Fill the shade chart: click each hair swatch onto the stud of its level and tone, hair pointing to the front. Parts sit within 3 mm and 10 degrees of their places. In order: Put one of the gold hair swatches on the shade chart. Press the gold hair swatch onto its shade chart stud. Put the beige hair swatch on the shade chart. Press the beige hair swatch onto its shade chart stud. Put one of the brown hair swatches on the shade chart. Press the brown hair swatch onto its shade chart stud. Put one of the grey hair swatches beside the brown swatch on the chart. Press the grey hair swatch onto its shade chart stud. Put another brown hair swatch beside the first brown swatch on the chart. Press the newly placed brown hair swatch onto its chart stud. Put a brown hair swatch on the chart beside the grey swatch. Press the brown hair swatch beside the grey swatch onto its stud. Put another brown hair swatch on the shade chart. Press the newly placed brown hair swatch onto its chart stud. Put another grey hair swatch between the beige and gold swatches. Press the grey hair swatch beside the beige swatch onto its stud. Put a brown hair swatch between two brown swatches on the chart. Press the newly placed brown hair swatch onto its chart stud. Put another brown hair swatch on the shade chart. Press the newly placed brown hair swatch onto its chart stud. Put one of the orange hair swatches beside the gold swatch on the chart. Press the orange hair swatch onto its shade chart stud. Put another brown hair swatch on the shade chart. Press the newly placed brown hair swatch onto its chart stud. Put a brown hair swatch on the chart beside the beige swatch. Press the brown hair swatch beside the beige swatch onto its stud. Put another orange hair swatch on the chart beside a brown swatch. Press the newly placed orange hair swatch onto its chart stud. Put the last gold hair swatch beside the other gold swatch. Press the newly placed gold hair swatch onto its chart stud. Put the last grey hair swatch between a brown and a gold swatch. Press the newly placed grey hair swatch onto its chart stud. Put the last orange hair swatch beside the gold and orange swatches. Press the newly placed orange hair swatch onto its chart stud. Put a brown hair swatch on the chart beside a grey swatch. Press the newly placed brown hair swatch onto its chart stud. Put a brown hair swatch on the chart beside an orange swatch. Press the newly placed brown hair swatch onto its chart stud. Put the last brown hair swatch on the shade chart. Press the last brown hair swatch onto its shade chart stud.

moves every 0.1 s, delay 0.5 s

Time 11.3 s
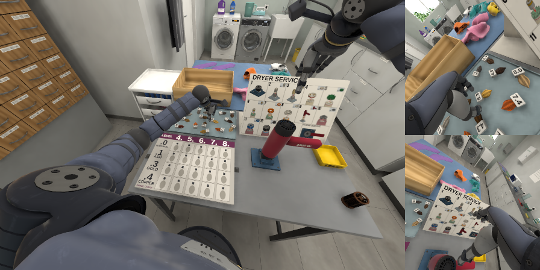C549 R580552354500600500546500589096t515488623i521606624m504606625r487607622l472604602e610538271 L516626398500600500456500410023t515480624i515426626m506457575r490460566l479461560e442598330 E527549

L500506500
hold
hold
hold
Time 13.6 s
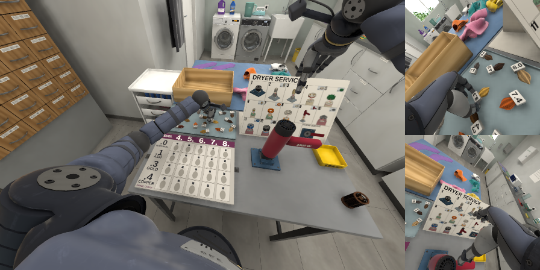C549 R580552354500600500546500589096t515488623i521606624m504606625r487607622l472604602e610538271 L516632398500600500456500410012t515472625i515435626m506457575r490460566l479461560e442600329 E527549

L504489458500519500500t501488497i501511497m500500497r500500497l501499498
L506494447500523500500i501511497m500500497l501500498
L507498440499526500500m500500497r500500497l500500498
L507500436499528500500m500500497r500500497l500500498e478501491
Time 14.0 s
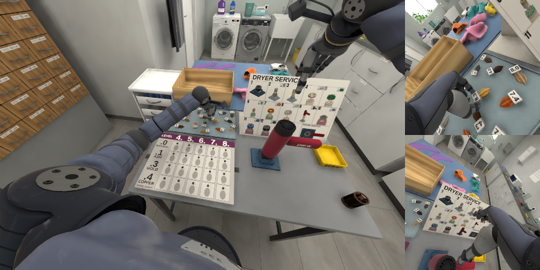C549 R580552354500600500546500589096t515488623i521606624m504606625r487607622l472604602e610538271 L516625396500600500453500412010t515472624i515437625m506457573r490460564l478461558e441599330 E527549

L507500436499528499500
L507500436499528500500m500500497r500499497l500499498
L507501436499529500500
L507501436499529500500m500500497l500499498
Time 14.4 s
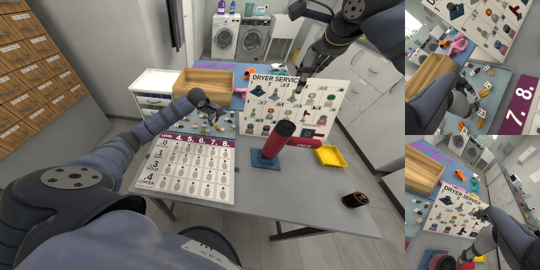C549 R580552354500600500546500589096t515488623i521606624m504606625r487607622l472604602e610538271 L518621376500600501429500429009t515471624i515437625m506456569r490460561l479460555e434599327 E527549

L507501437499528500500
L507501443499525500500m500499498r499499499l500499499
L506504451499521500500
L504509465499515500500
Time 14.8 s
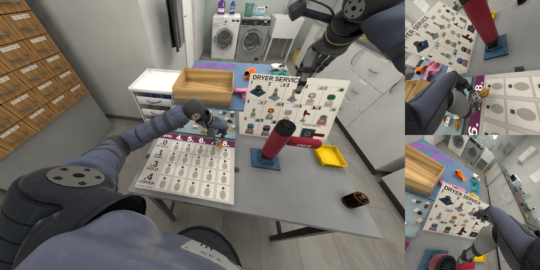C549 R580552354500600500546500589096t515488623i521606624m504606625r487607622l472604602e610538271 L521621352500600501409500460009t515471624i515437625m506456567r491460559l479460553e426600324 E527549

L503512479499510500500r500498499
L501512490
L500509496
L500505499
